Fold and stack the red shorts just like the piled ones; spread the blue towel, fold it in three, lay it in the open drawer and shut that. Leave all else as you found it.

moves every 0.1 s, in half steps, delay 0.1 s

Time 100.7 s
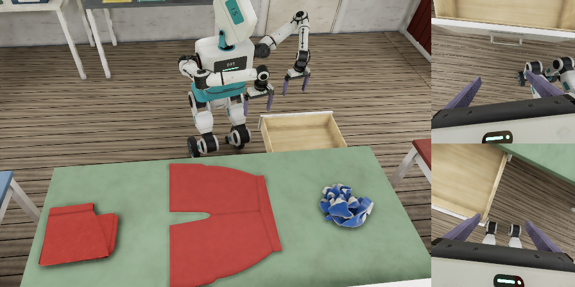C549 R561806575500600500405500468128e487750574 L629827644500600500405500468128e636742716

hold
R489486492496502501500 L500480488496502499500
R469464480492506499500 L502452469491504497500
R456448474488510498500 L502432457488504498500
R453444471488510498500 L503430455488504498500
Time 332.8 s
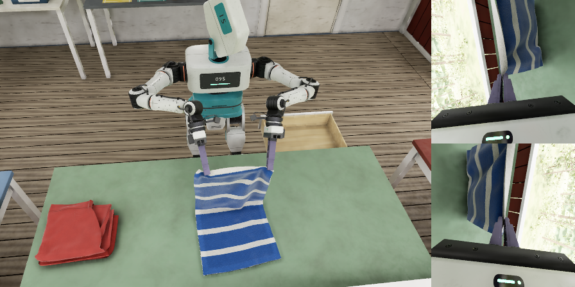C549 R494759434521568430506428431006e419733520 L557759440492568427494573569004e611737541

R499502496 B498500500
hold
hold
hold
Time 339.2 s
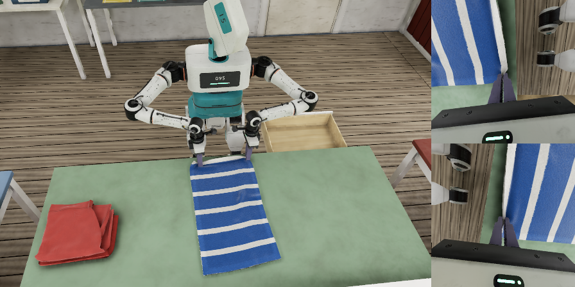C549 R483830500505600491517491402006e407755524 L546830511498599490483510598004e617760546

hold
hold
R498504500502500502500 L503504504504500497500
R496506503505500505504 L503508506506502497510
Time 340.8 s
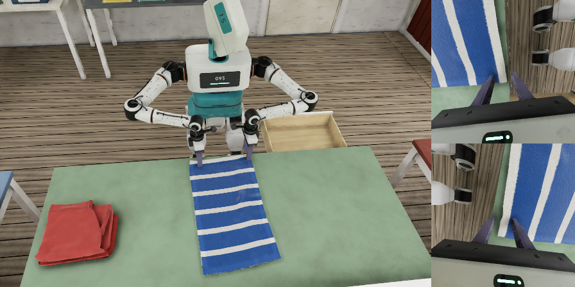C549 R482829506503600493516493402050e407755525 L546829517499600493484506598050e617760546

R500474500 L500476500
R500474500 L500474500e500482498
R500476500 L500474500e500482498
R500474498 L500472498e500484498
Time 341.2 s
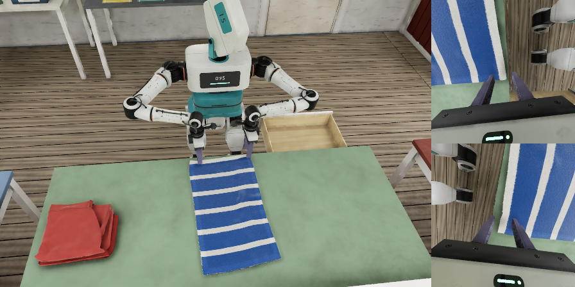C549 R482824506503600493516493402050e406753525 L546824517499600493484507598050e617757546

R497464490496504501500 L501464490496496499500e502478498
R491454481492508499500 L501456482490494499500e500474498
R489450477490510499500 L501450480490494499500e502478500
R486450476488512500500 L503448477490494499500e497478496
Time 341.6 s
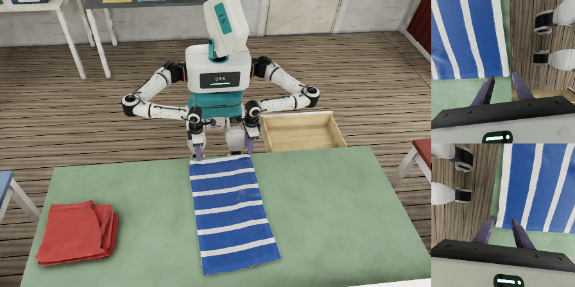C549 R480814503503599488511488401050e405748526 L546814514500599488480512597050e617752546

R488452475488512500500 L503452477490494498500e495474497
R488452475490510498500 L501452478488494500500
R488450475490510498500 L501450478488494500500
R489452479490510499500 L503454479490494499500
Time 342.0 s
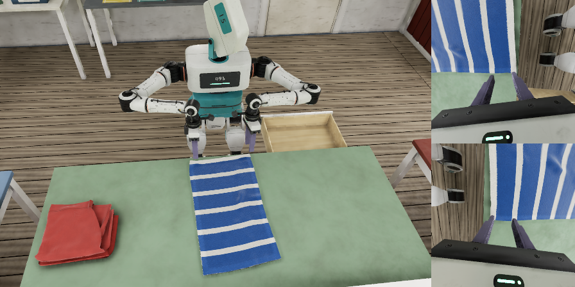C549 R478803497503598479503479402050e403744527 L546803509501598479476521595050e617746545

R492472489494506501500 L502472488494496499500
hold
hold
hold
R499524506504496501500 L497524507506502501500
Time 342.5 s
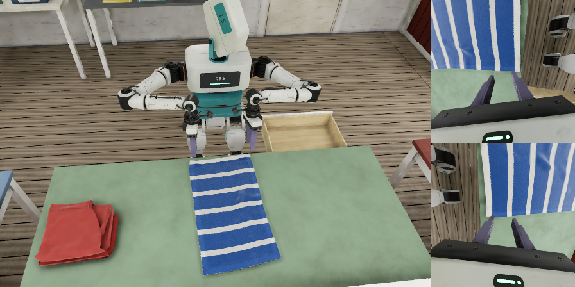C549 R477800496502597477500477403050e402742528 L547800507502597476474523594050e616744545

R498550514510494502497e500516498 L494548515512504500497
R496560517512492502500e496518501 L494558517514506500500
R496556517510490501500 L495558519512506500500
R497556519510490502500 L495558519512506500500
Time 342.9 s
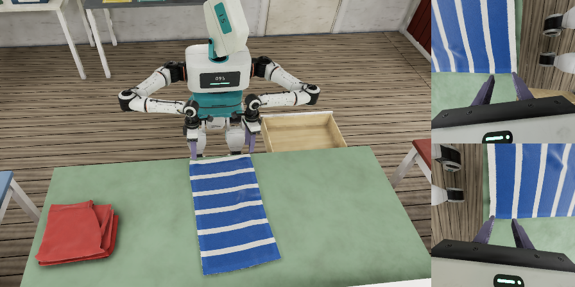C549 R476808498502598483504482402047e402745528 L546808510502599483477517596048e616749544

R496556517512492502500 L495556519514506500500
R496558517512492502500 L495556519514506500500
R496554517510492501500 L494552517512504500500
R498540510506494501500 L496538511506502501500e496512499
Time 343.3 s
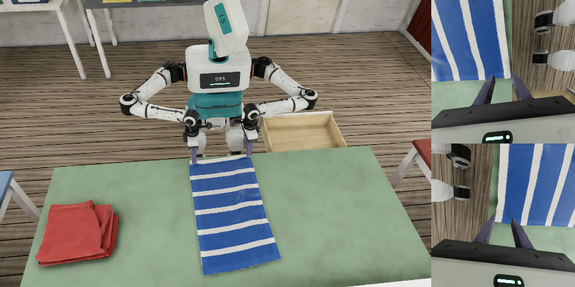C549 R476821502501600492511492401047e402751527 L544821514501600494481506598047e615755543

R498524502 L499526504
R500518500 L500520500
R500518502 L500518500
R500514500 L500514500
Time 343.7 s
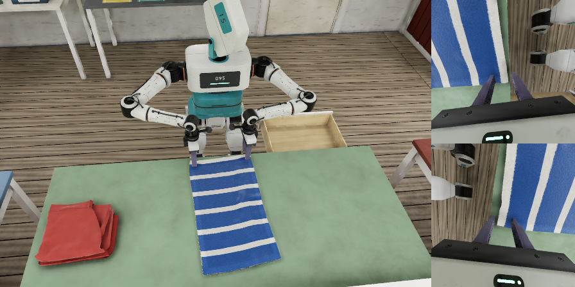C549 R475828503501600494514494401047e403754527 L544828515501600496482504598047e614758543

R500510500 L500510500
R500508500 L500506500
R500506500 L500506500
R500506500 L500506500
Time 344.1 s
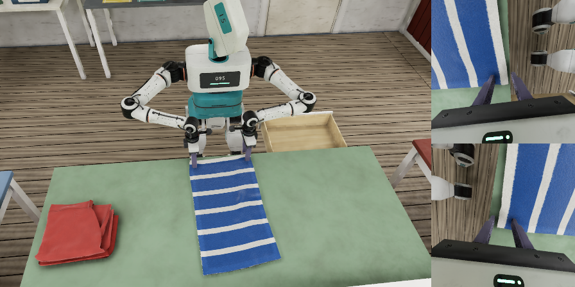C549 R475830503500600494514494401047e403755527 L544830515500600496482504598047e614759544

R500506500 L500506500
R500504500 L500504500
hold
hold
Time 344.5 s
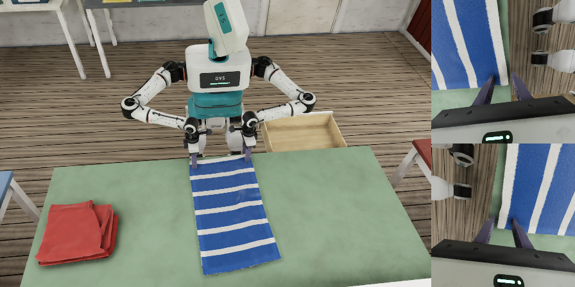C549 R475831503501600494514494401047e403756527 L544831515501600496482504598047e614760544

R500502500500500500495 L500502500500500500494
hold
hold
hold
hold
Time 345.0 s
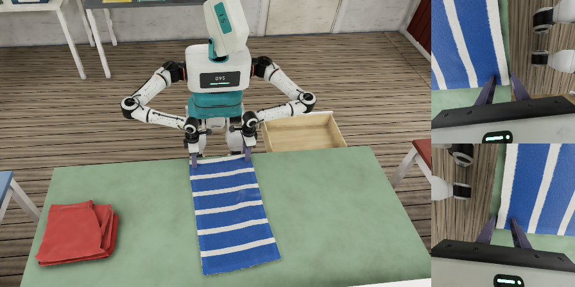C549 R475831503501600494514494401043e403756527 L544831515501600496482504598041e614760544

hold
R500502500502500500495 L500502500502500500496
R500502498 L502502498
R501502496500500500496 L501502496500500500495
R501502496 L501502494
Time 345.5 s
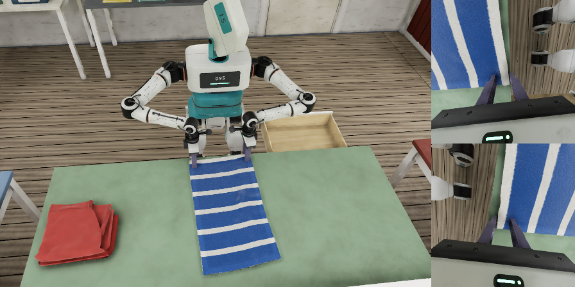C549 R475831503501600494514494401034e403756527 L544831515501600496482504598032e614760544

R501504496498500500495 L501502494500500500496
R501504494 L501502494
R501502496498500498497 L501502494498500500496
R501502494 L501502494
